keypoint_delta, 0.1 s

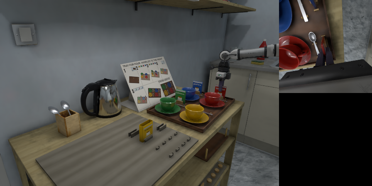R 533 383 1126, 0 100 0, 67 0 74, 5. Base. Camera 461, 0 34 94, 100 1 0

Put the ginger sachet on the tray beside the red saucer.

R500500500487500486513500514 B500500500
